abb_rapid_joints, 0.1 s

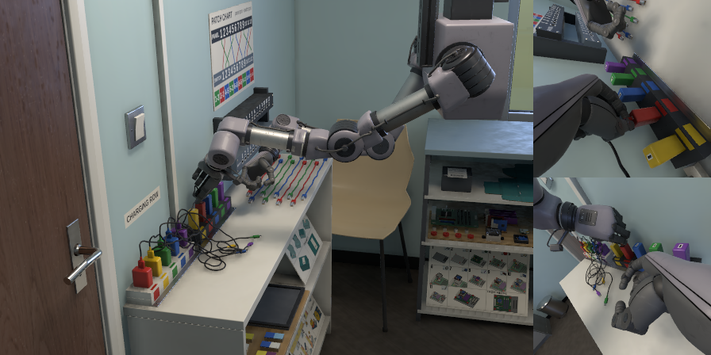R joints 25 -11 83 45 -79 16, 570 13 104, -30 82 -48, 95 26 -15, 9, tips 16 29 108, 22 64 110, 5 43 74, -11 40 66, -27 38 59. L joints 53 -7 47 31 -71 -110, 743 104 108, 61 1 -79, 13 99 11, 0, tips 20 -37 125, 21 -51 120, 5 -44 115, -11 -33 67, -26 -32 61. Torso joints 457. Base. Camera 432 1818 785, 6 -94 -34, -100 -6 -3
T_ROB_R: MoveAbsJ [24.5,-10.6,82.9,45.3,-78.9,15.8], vmax, fine, tool0;
T_ROB_R: g_MoveTo 9.5;
T_ROB_R: Set_thumb [15.5,29.1,108.4];
T_ROB_R: Set_index [22.4,63.9,109.8];
T_ROB_R: Set_middle [5.0,43.2,74.4];
T_ROB_R: Set_ring [-11.3,40.0,65.9];
T_ROB_R: Set_little [-27.1,37.9,59.1];
T_ROB_L: MoveAbsJ [52.8,-7.0,46.7,31.4,-70.7,-110.5], vmax, fine, tool0;
T_ROB_L: g_MoveTo 0.0;
T_ROB_L: Set_thumb [20.4,-37.0,124.5];
T_ROB_L: Set_index [20.9,-50.6,120.1];
T_ROB_L: Set_middle [5.0,-44.2,114.9];
T_ROB_L: Set_ring [-10.6,-32.7,67.4];
T_ROB_L: Set_little [-25.9,-32.2,60.6];
Set_torso [457.1];
Set_base [0.0,0.0,0.0];

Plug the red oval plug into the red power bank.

T_ROB_R: MoveAbsJ [24.5,-10.6,83.1,45.3,-79.0,15.9], vmax, fine, tool0;
T_ROB_R: g_MoveTo 10.1;
T_ROB_R: Set_index [22.8,63.9,109.8];
T_ROB_R: Set_middle [5.0,43.2,73.7];
T_ROB_R: Set_ring [-11.4,40.4,66.3];
T_ROB_R: Set_little [-27.2,37.9,59.1];
T_ROB_L: MoveAbsJ [52.8,-6.9,46.3,31.6,-70.4,-110.8], vmax, fine, tool0;
T_ROB_L: Set_thumb [27.0,-75.9,102.6];
T_ROB_L: Set_index [18.9,-30.5,108.4];
T_ROB_L: Set_middle [5.0,-36.0,107.7];
T_ROB_L: Set_ring [-11.0,-32.7,67.5];
T_ROB_L: Set_little [-25.8,-32.8,60.3];
Set_base [-0.1,0.1,0.0];
